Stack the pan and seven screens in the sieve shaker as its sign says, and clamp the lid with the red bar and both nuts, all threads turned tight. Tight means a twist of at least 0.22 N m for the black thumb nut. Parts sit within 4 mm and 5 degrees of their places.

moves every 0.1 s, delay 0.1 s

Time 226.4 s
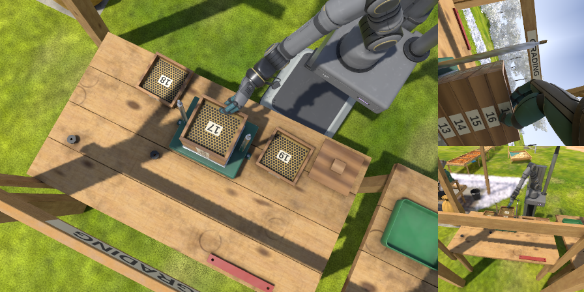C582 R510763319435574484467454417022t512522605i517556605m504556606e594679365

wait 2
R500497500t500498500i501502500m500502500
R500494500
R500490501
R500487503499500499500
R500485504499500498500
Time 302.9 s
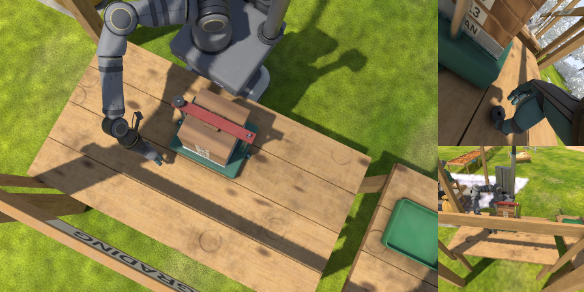C582 R448809288500600500574500433043t512511604i517567605m503567605e437725371

R500519501t500502500i500498500m500497500
R500518501t500505500i500495500m500495500
R500515501m500495500
Rt500504500i500495500m500495500
R500504500t500504500i500496500m500495500
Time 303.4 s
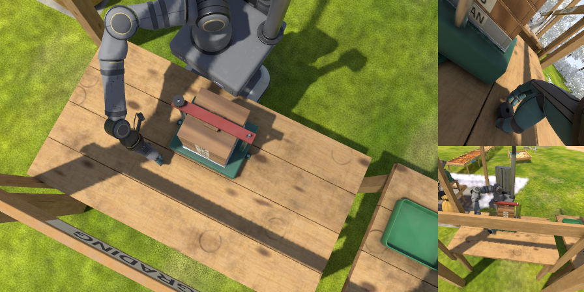C582 R448815288500600500574500433035t513515604i517563605m503562605e436729370

Rt500504500i500496500m500495500
Rt500504500i500496500m500495500
Rt500499500i500496500m500500499
Rt500501500i501500500m500499500
Rt500506499i500499500m500498499
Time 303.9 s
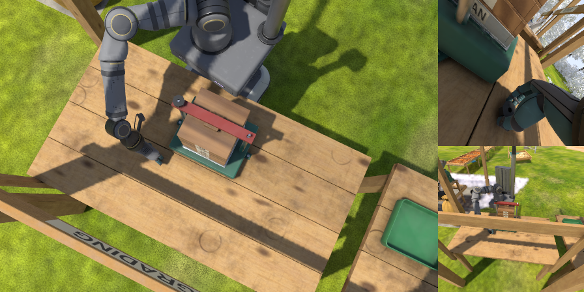C582 R448816288500600500574500433029t513516605i517558605m503558605e436729370

Rt501511498i500497499m500496499
R500498500t501513498i500494499
R500495500t501511498m500495499
R500488500500501500500i500493499
R500479500t500507499i499495499
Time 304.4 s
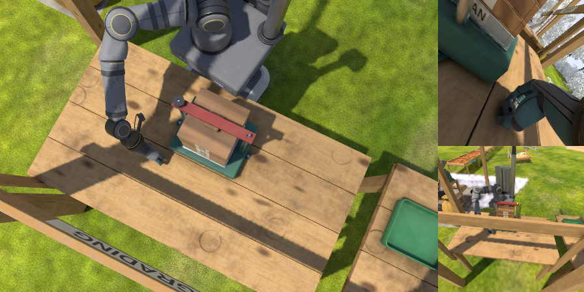C582 R448815288500600500574500433027t513519604i518559605m503558605e436729370

R500468500500502500500
R500458500
R500447500500503500500t500508498i500496499
R499439500500503500500
R502434500500504499500
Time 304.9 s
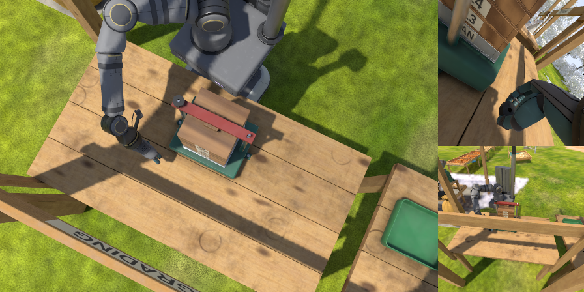C582 R448802288500600500573500431027t513518605i517558605m503558606e437721373

R505433499499504498500
R511434499497504496500t500510498i500495499e512468515
R517436499495503495500t500511498i500494499
R524439498493503493500t500512498
R531442497491503491500
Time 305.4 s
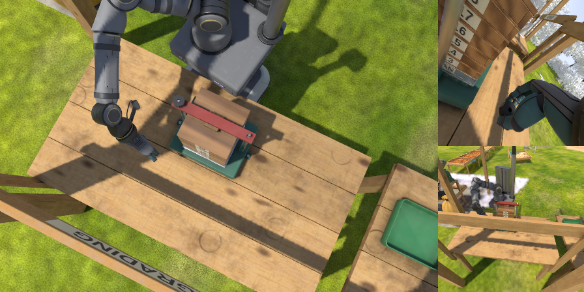C582 R450776287503600497569496427027t513518604i518558605m503558606e442707380

R536444497489504489500m501495498
R540445496487504488500i499494498
R542446497487504488500
R544448498487503488500
R545450500488504489500
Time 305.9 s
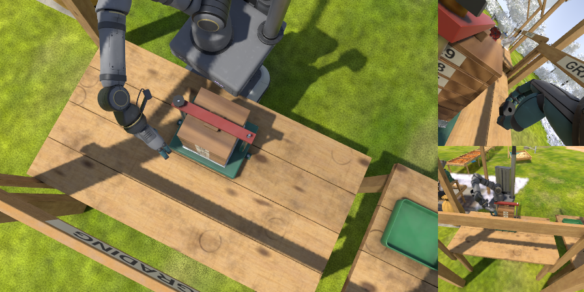C582 R465752285515597481563476426026t513519605i518558605m504558605e445701389

R547453502490504491500
R550457504494505495500
R554462506499504499500
R558468507505504503500
R562475507510504507500
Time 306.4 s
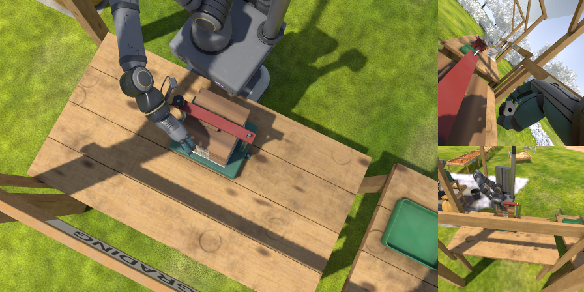C582 R485733286523592469555461426026t513519605i518558605m504558605e450695396

R565481507514504509500
R568485506517504511500
R565490505517503511500
R558494504516503510500
R547498503513502508500
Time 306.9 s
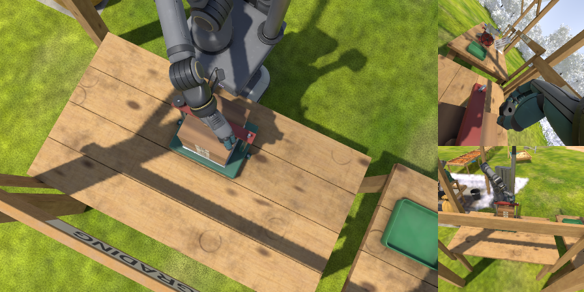C582 R511725289510598485554483418026t513519605i518558605m504558605e473677392

R536500502510502507500
R525502501507501505500
R514504501t499508499i500497500m500496499
R506504500502500500500
Rt499508498
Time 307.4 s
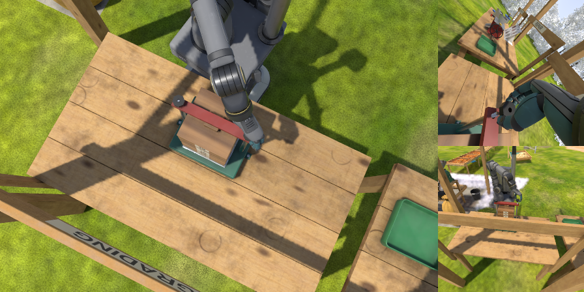C582 R526725290500600500553500415027t513518605i518558605m504558605e487673386

Ri500496499
R499500500500500500500
hold
hold
hold
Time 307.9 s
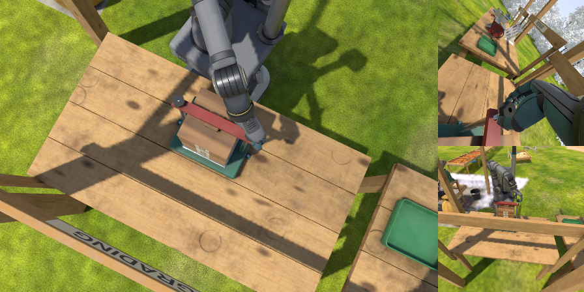C582 R527726290500600500553500415027t512518604i518558605m504558606e487673385

R498500502
R498501504499500501500
R498503504
R498505503
R498507501
R498508501
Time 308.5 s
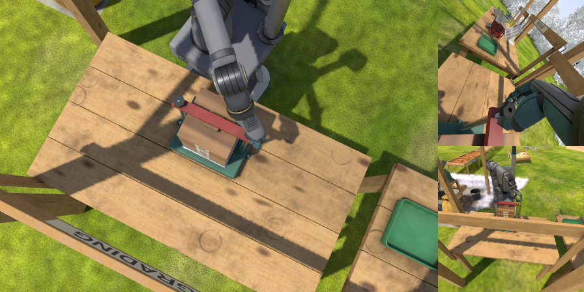C582 R526727291499600499553500415027t512518604i518558605m504558606e486673386

R499507500
R499507500
R499507500
R499507500
R499505500
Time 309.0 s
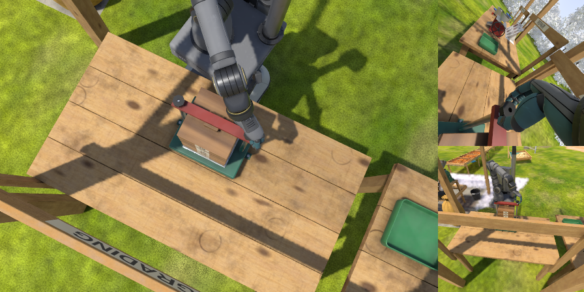C582 R526730291499600499553500415027t512518604i518558605m503558606e486673386

hold
Rt501508499i499496499
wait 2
Rt501504499i500498499m500497499
Rt500500499i501500500m500499500
Rt500499500i500501500m500501500
Rt500498500i500502500m500502500
Rt500498500i500502500m500503500
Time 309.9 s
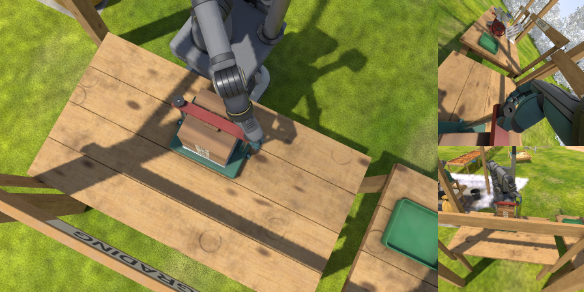C582 R526731291499600499553500415030t512517604i518559605m503559606e487673386

Rt500497500i500503500m500503500
Rt500494500i500507500m500508500
Rt500496500m500506499
hold
hold
R504499498
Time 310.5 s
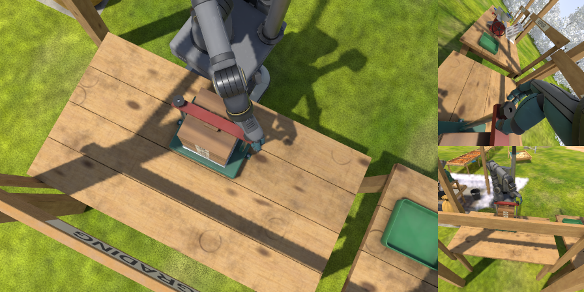C582 R526731291499600499553500415042t512512604i518567605m503567605e487673386

R513497495500499499500
R519496490500497499500
R521496486500496499500
R516498482500496499500t501503500
R509499477500497499500
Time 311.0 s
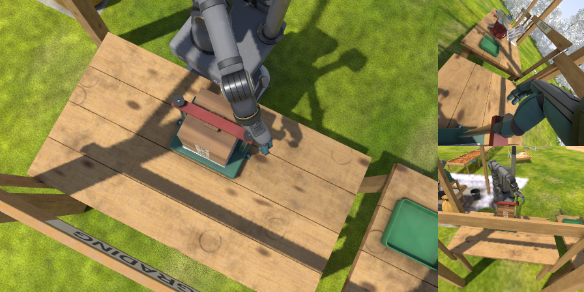C582 R532731289500600500555500417049t513506604i518567605m503567605e491672383

R498499476500497500500t498508500
R488499479499496500500t496508500
R480499486499496500500t492507499
R475500496500496500500t491502499
R476501507500496500500t491498500
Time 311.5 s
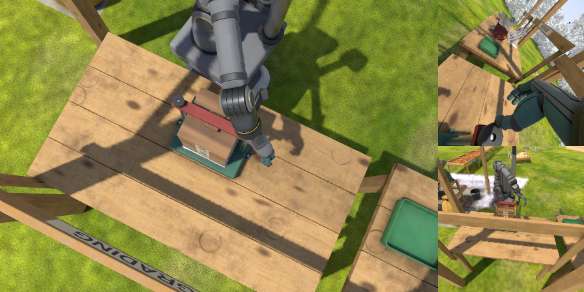C582 R531730281500600500559500419036t516519604i518567605m503567605e501672377

R481501516500496500500t493494500
R490500522500496500500t496491501e467501515
R501500524500496499500t500490501
R511500520500496500500t503490501
R519500514500496500500t506492501
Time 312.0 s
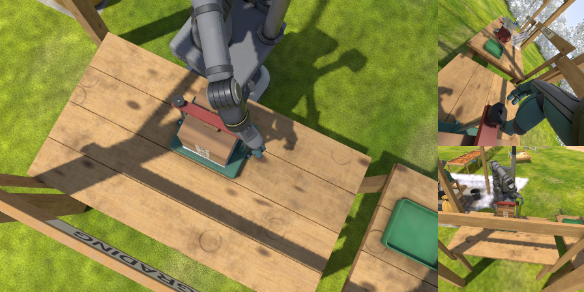C582 R527730288500600500564500423044t504511604i518567605m503567605e491673382

R523500504500496500500t508496501
R522500494500496500500t509501501
R517500485t509506501
R509500479500497500500t506510501
R498500478500496499500t501513500
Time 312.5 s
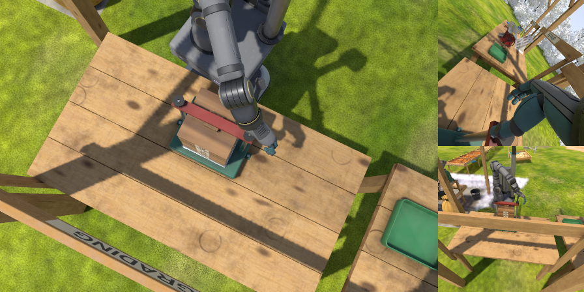C582 R534731287500600500567500426054t517501604i518567605m503567605e495672380

R487500480500496499500t497513500
R479500487499496499500t495510500
R474501497499496500500t493504500
R476501508499496500500t491498500
R481501517500496500500t489492500
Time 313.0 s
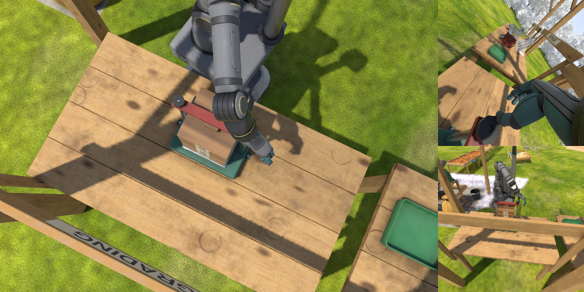C582 R529730282500600500571500430029t517526603i518567605m503567605e502673376

R491501523500496500500t491486501
R502501525500496500500t496483502
R512500521500496500500t502484502
R520500513500496500500t507489501
R523500503500496500500t509495501
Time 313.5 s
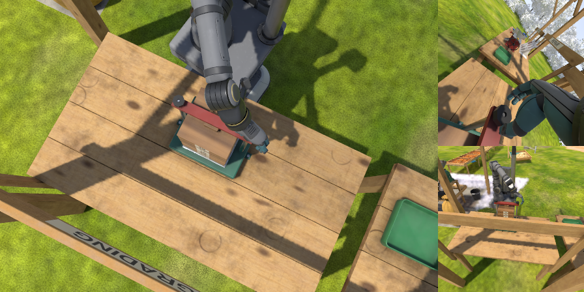C582 R528731289500600499574500433047t503507604i518567605m503567605e493672381

R522500492500496500500t510500501
R516500484500496500500t508506501
R507500478500496500500t505510501
R496500478500496499500t500513500
R486500481500496499500t496514500
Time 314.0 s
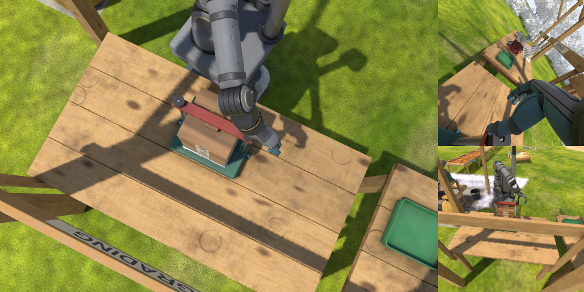C582 R535731286500600500578500437053t523501604i518567605m503567605e501672377

R478501488499496499500t489513500
R473501497499496500500t487506500
R476501509499496500500t487498500
R483501518500496500500t489492501
R493501523500496500500t493487501
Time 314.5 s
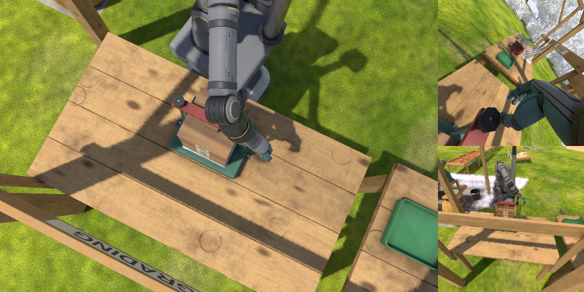C582 R528731283500600499581500441029t512525602i518567605m503567605e505673374

R504501524500496500500t497485502
R514501520500496500500t503486502
R521500513501496500500t507491501
R523500502501496500500t511497501
R521500492500496500500t512504501
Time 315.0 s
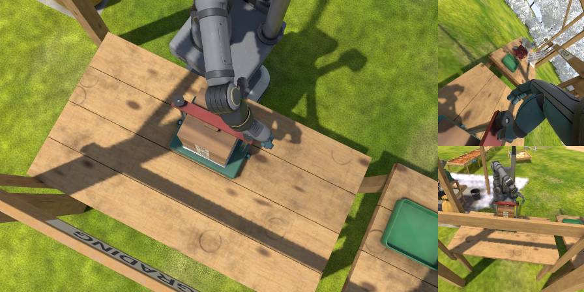C582 R531731291500600500584500445053t504501603i518567605m503567605e497672379

R516500483500496500500t510509501e534503484
R506500477500496499500t504513500e539506480
R495500478500496499500t498514500e534507480
R484500481499496499500t492513500
R477501489499496500500t489508500
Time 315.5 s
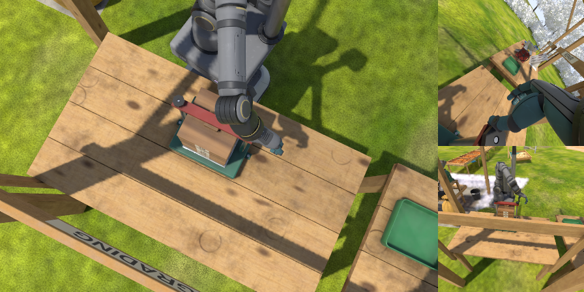C582 R535731285500600500587500450039t524516604i518567605m503567605e510674372

R474501500499496500500t488501500
R477501511500496500500t489495501
R483501520500496500500t491490501
R491498525500496500500t496485502
R498492527t501483502
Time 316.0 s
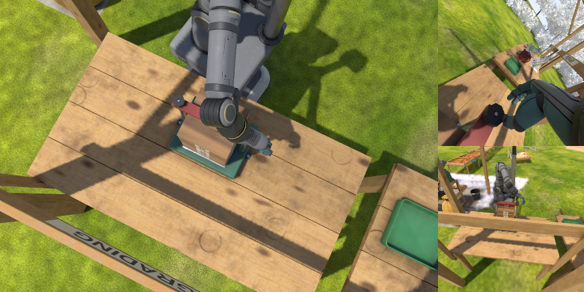C582 R528731286500600500589500454031t505524602i518567605m503567605e507674373

R499490522500498500500t506484502
R495492511t510490502
R491497499500499500500t507498501
Rt504503500
Rt502505500
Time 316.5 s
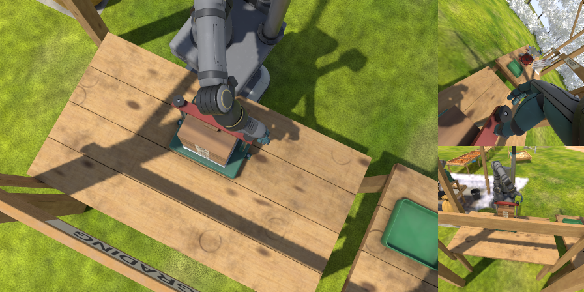C582 R526729292500600500590500457048t511506605i518567605m503567605e498672378

Rt501504500
Rt501503500
R499499500
R499500500
R499506500
R499512500500503500500
R499513500501515500500
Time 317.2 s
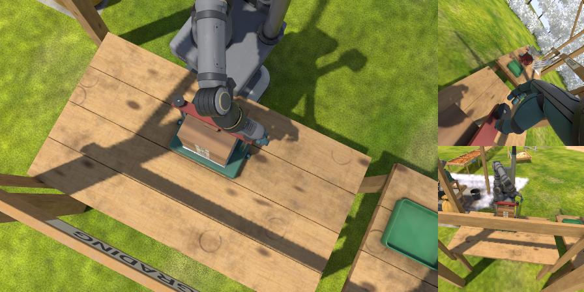C582 R526729291500600500590500457043t513511605i518567605m503567605e499672378

R499508500501529500500
R499502500500540500500
R500498499499542499500
R500497498498531499500
R501498498498518499500
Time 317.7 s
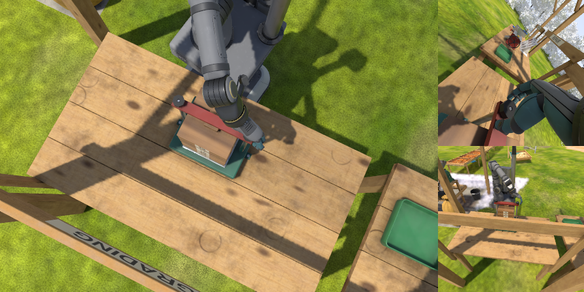C582 R526733291499600501568501427043t513511605i518567605m503567605e490672384

R500499499
Rt500503500i500497500m500498500
Rt500505500i500495500m500495500
hold
Rt500504500i500495500m500496500
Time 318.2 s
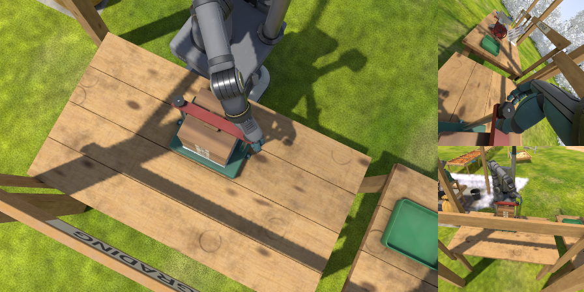C582 R526732291500600499556499417039t513513605i518565605m503565605e489673386

Rt500504500i500495500m500496500
Rt500504500m500496500
Rt500499500i500495500m500496500
Rt500499500i500495500m500496500
Ri500501500m500496500
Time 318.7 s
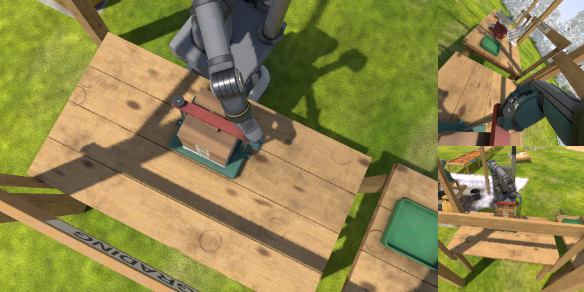C582 R526732291500600499556499417029t513517605i518559605m503559605e489673386

Rt500502499i500499499m500501500
Rt501517496i499490497m500497499
Rt503530490i499481494m500492497
R499500500500503500500m501490497
R498500499501518500500i499482494
R498500499501535500500t503531489i499480493m501489496
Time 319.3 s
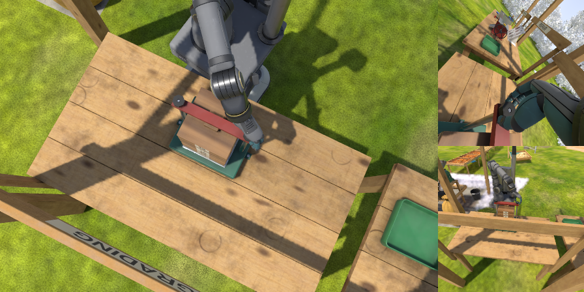C582 R526732291500600499555499416025t513519604i518556605m503557605e489673387

R498500499500549500500t504534486i499478491m500488495
R498500499500554500500t505537483i499475489m500486494
R498500499499557500500
R498500499499557499500i498476490
R497499499499558500500
